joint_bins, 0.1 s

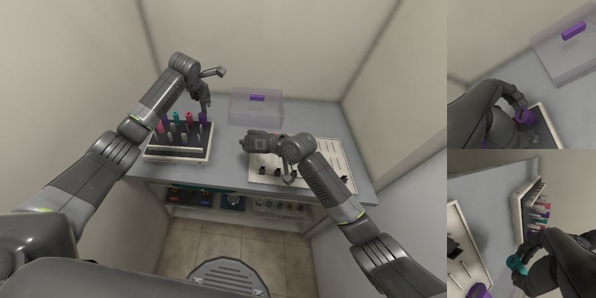R joints 30 19 -38 98 43 -54 -77, 536 -26 111, 76 4 -64, -12 99 -8, 18, tips 15 32 123, 23 66 125, 6 64 124, -10 42 56, -22 42 51. L joints 58 18 -37 67 32 -81 34, 639 177 168, -11 -13 -99, -98 -12 13, 41, tips 15 -19 124, 24 -74 126, 6 -74 125, -10 -42 59, -22 -40 54. Torso joints 397. Base. Head 9 51. Camera 68 13 643, 62 10 -78, 16 -99 0

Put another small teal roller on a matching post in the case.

127 127 124 132 120 134 124 8 128 128 128 128 128 128 128 128 128 128 128 128 128 128 128 130 127 133 125 141 123 118 107 128 128 128 128 128 128 128 128 128 128 128 130 128 128 129 128 128 128 128 128 128
